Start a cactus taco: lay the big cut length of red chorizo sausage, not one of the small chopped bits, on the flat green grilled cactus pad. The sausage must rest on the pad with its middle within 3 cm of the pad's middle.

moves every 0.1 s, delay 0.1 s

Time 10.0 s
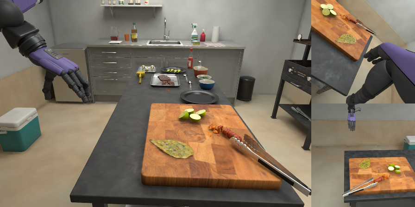C523 R441553390500600500600500496093t515490622i521603619m504605623r487605619l472601598e409478450

hold
B500496500
B500486500
B500473500
B500461500
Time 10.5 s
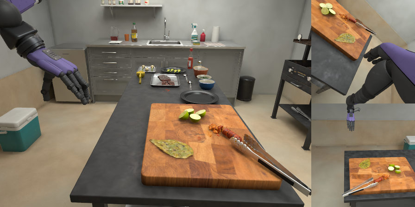C523 R441554386500600500600500496093t515490622i521603619m504605623r487605619l472601598e409478448

B500450500
B500442499
B500438499
B500438500
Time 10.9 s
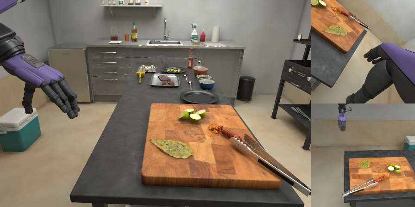C523 R440553364500600500600500496093t515490622i521603619m504605623r487605619l472601598e408478428

B500440500
B500446500
B500454500
B500464500
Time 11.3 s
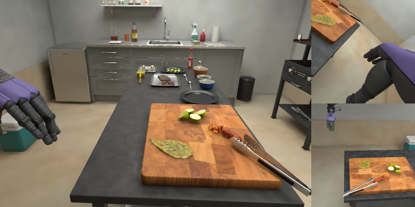C523 R439553338500600500600500496093t515490622i521603619m504605623r487605619l472601598e406478402

B500477500
B500490500
hold
hold
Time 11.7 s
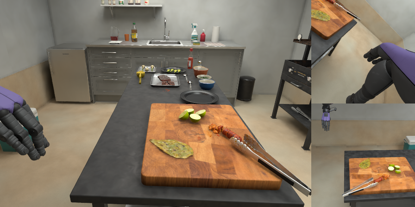C523 R439553330500600500600500496093t515490622i521603619m504605623r487605619l472601598e406478390

hold
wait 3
Ri501500500r500495501l500499500
Rm501500500r500474502l501486506
Ri502500500m502500500r501442487l504458504
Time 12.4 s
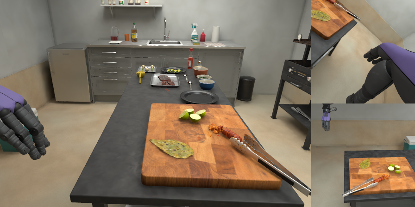C523 R439553330500600500600500496093t515490622i521603619m504605623r487604620l472601599e406478391

Rm502500500r503437465l508440486
Rr504458462l508449469
Rr503483471
Rr501497490l503493484
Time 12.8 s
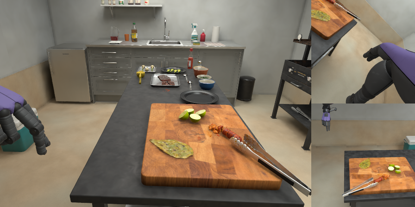C523 R439553330500600500600500496093t515490622i523603619m506605623r490536592l479541589e406478391

Rr500499495l502499495
R504502501t500508500i500494502m500493500r500499497l502499496
R513505503501499501500t500512500i500490503m500488500r500499497
R525508506502498501500t500511500m500488500
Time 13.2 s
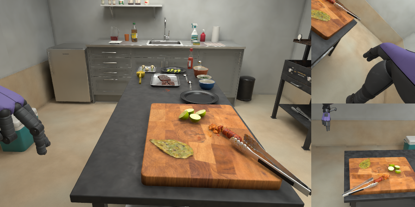C523 R439554330500600500600500496093t515492622i523602620m506603623r491532580l481533573e406478391

R535510510503496501500t500511500i500490502m500489500
R543511515504495500500t500510500i500495501m500495500r500500498l501500499
R550511520503493500500t500501500i500499500r500500499l501500500
R553510523503492500500t500501500i500497500m500498500
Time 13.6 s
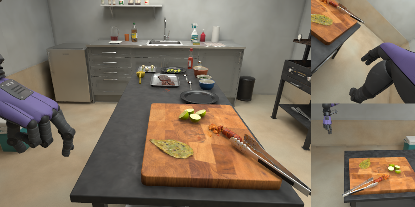C523 R453558335499600505600501501068t515507622i523590623m506589623r491532578l482532571e414480391

R553509526503492500500t500505500i500493501m500495500
R552508525503493500500t501524497i499484501m500486498r500499496l501500497
R552508528503493500500t500502500i500498500m500498500r500499500l500501500
R552506528502493500500t500493500i501505499m500504500r500500501
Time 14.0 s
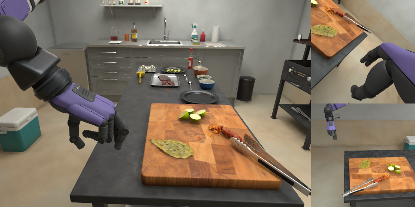C523 R476562346497600509599502513053t515515622i523582624m506583623r491531577l482532570e427484394

R551505530501493500500
R551505531501493500500
R550504531501494500500i500501500
R550503533500494500500
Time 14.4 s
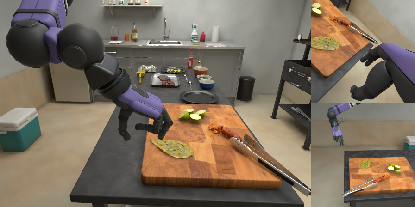C523 R498564359496599511597502524063t515509622i524587623m506587623r491531578l481533570e440487398

R549502534500494500500
R549501534500495499500
R548500534499495499500
R547500537499495499500
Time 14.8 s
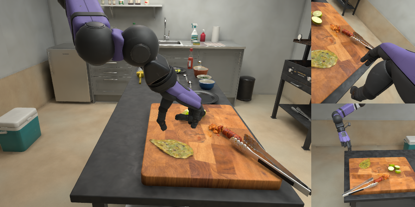C523 R519565374494599511595502532064t515508622i524587623m506587623r491531578l481533570e452489405

R546498537499495499500
R545497538498496499500
R545496539498496499500
R544496540498497499500
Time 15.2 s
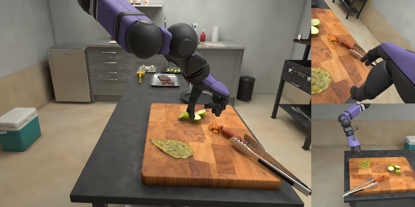C523 R539565390494599508592502539064t515508622i524587623m506587623r491531578l481533570e463490413

R543494540497497498500
R542494542497497498500
R541493542498497498500
R538491540498498497500
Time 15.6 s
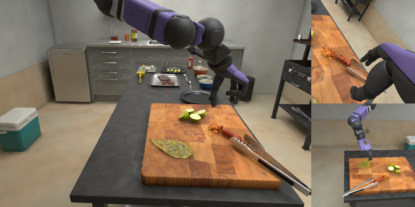C523 R558563408495600504590502543064t515508622i524587623m506587623r491531578l481533570e472490422

R532492536497499497500
R525494530498499498500
R519495522499499498500
R513496514
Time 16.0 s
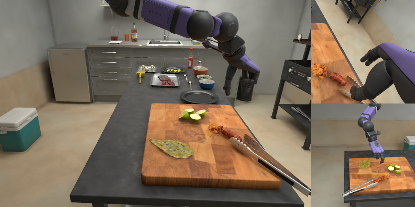C523 R572559423498600501589501545064t515508622i524587623m506587623r491531578l481533570e479490430

R507498509499500499500
R504498504
hold
hold
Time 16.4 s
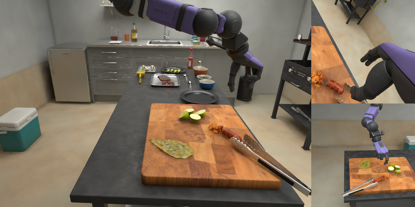C523 R576558428500600500589500546064t515508622i524587623m506587623r491531578l481533570e480490433

hold
R500502500
R500506500e500505500
R500512500e500513500
R500518500e500519500
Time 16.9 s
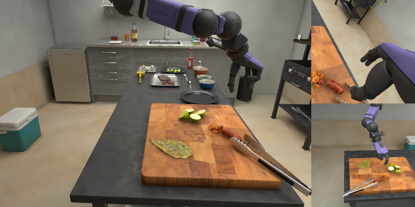C523 R576559428500600500589500546064t515508622i524587623m506587623r491531578l481533570e480490433

R500523500e501520500
R500525500e501520500
R500523500e501520500
R500520500e500520500
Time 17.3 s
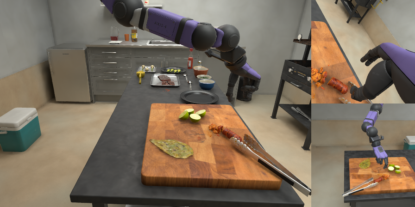C523 R576569428500600500589500546064t515508622i524587623m506587623r491531578l481533570e480499433

R500520500e500520500
R500520500e500520500
R500520500e500520500
R500519500e500520500
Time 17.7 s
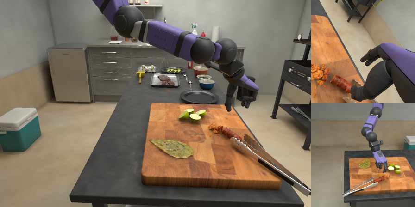C523 R576578428500600500589500546064t515508622i524587623m506587623r491531578l481533570e480507433

R500519500e500520500
R500519500e500520500
R500519500e500520500
R500519500e500520500
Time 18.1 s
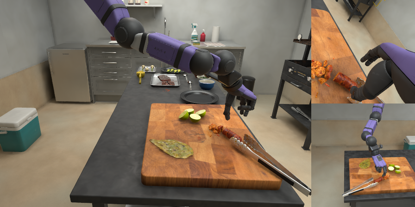C523 R576586428500600500589500546064t515508622i524587623m506587623r491531578l481533570e480516433

R500516500e500520500
R500510500e500517499
R500504500
hold
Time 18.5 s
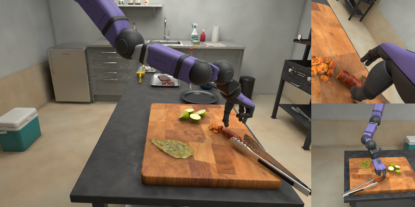C523 R576593428500600500589500546064t515508622i524587623m506587623r491531578l481533570e480524433

hold
hold
hold
R499511498t500505500i500492500m500494500
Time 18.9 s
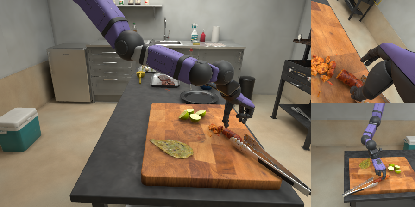C523 R576593428500600500589500546064t515508622i524587623m506587623r491531578l481533570e480525433

R498523496t500512500i500486500m500488500
R499528497500501500500i500487500m500488500
R500526498i500488500m500488500
R500520500t500504500i500495500m500490500
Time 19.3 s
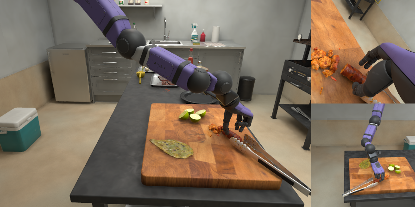C523 R575602427500600500589500545041t515519622i524574623m506575623r491531578l481533570e482523432

R500512499t500503500i500495500m500495500
R500506500t500505500i500496500m500496500
R499504500t500499500i500499500m500499500
Rt501511497i499493499m500492498r500499498l501499499
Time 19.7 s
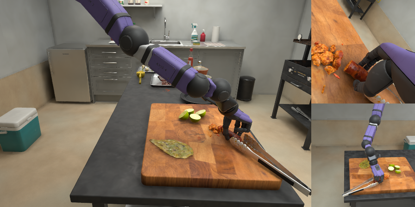C523 R575607426500600500589500545029t515523622i524567623m506567623r491531578l481533570e484521432

R500501500t502527490i498485496m500484494r500499496l501499497
Rt504539481i497478493m499478490l502499496
Rt504534484i497481494m499481492r500499496l502499496
Rt503527489i498485496m499485494r500499496l502500496
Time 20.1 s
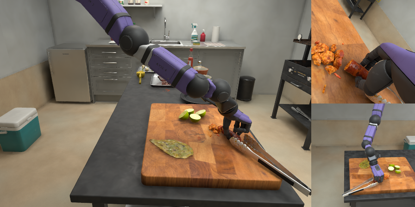C523 R575607426500600500589500545014t516532619i523562622m506560621r492530575l483532567e484521432

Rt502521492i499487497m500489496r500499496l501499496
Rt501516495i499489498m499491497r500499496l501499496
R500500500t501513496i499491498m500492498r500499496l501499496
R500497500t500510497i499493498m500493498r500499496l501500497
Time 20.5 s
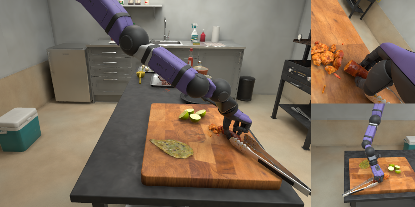C523 R575607426500600500589500545016t516530621i524562623m506560622r492529571l484530561e484521432

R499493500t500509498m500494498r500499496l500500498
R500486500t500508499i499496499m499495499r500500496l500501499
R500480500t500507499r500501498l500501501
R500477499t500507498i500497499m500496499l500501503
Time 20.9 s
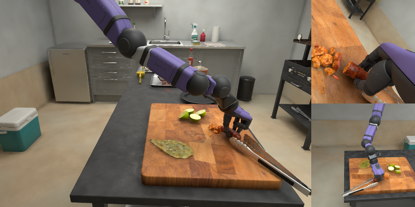C523 R575603427500600500589500545020t515526623i524560622m506560623r492528567l483531558e482523432

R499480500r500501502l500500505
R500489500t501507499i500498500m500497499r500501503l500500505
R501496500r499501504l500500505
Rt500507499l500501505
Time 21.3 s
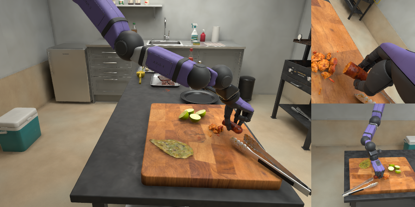C523 R575596426500600500589500545021t515524623i524560622m507560624r492530570l483531563e480525433

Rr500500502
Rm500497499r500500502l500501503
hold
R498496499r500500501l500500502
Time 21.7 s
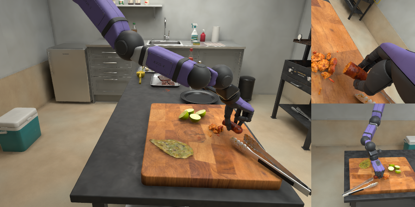C523 R575596426500600500589500545022t515524623i524561623m506560624r492530575l482532566e480525433

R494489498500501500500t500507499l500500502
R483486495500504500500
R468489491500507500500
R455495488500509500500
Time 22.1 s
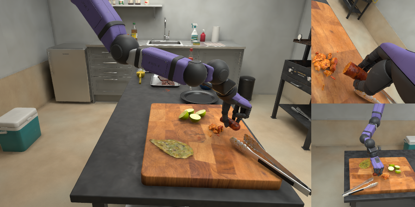C523 R570591425500600500591500541022t515524624i524561623m507560624r492530576l482531568e476528433

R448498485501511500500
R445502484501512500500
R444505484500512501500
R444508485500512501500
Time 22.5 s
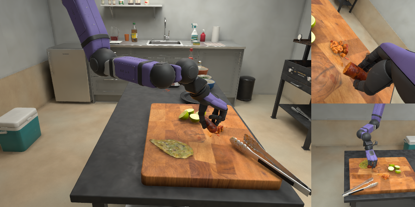C523 R548591418501600500597499526022t515524624i524561623m507560624r492530576l482531568e457540438

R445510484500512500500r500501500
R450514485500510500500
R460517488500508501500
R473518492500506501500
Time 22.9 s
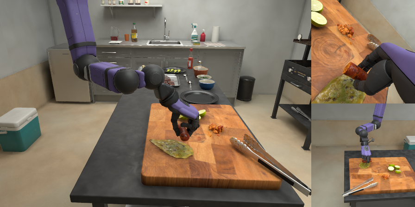C523 R526596412501600500600499510022t515524624i524561623m507560624r492531576l482532568e439547446

R484519496
R493516498500502500500
R498511498
R499507500
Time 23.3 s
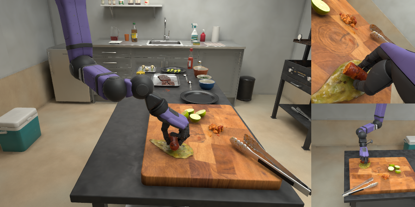C523 R519603410501600500600499505022t515524624i524561623m507560624r492531576l482532568e433548451

R501504500
R501503500
hold
hold
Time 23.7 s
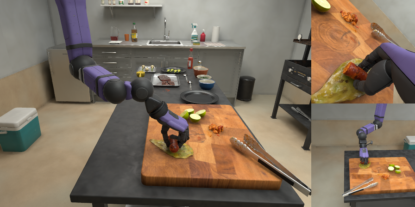C523 R520605410500600500600500505022t515524624i524561623m507560624r492531576l482532568e433548452

R500499500i500498500m500497499l501501501
R500498500t500500499i500506501m500506500r500500501
R500497500t500488500i500521502m500521501l500501502
R500494500t500479499i500528500m500528499r499500501
R500488500t500480499i500524499m500524499
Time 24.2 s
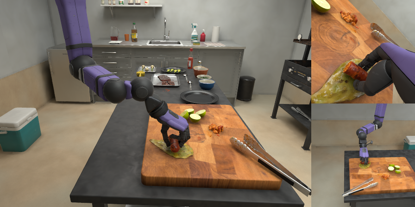C523 R520604410501600500600499505032t515521623i524569624m507568624r492531577l482532569e433548452

R500480500499500499500t500489498
R500470500496501497500
R500462501494502495500
R501461502492503495500
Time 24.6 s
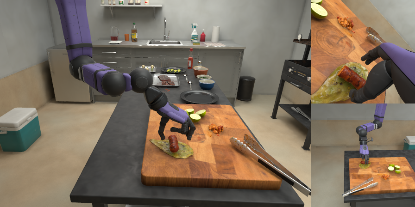C523 R520595410503600497600497504075t515503622i524592622m507592623r491532578l481532570e433548452

R501464501492503495500
R501474501495502495500
R500484500497501497500
R500493500
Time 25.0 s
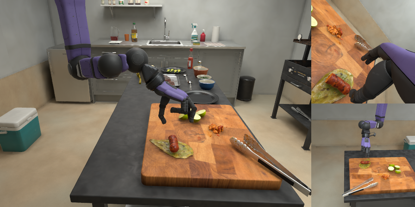C523 R520580410510599486599490501075t515503622i524592622m507592623r491532578l481532570e430549456

hold
hold
hold
hold
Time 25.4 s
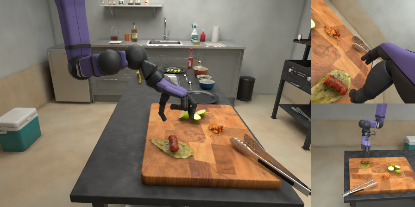C523 R520578410511598485599489500075t515503622i524592622m507592623r491532578l481532570e430549456

hold
hold
hold
hold
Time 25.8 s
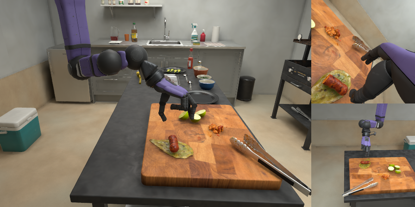C523 R520578410511598485599489500075t515503622i524592622m507592623r491532578l481532570e430549456

hold
hold
hold
hold
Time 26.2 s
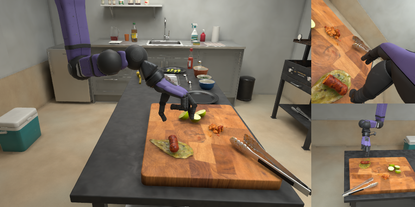C523 R520578410511598485599489500075t515503622i524592622m507592623r491532578l481532570e430549456

done
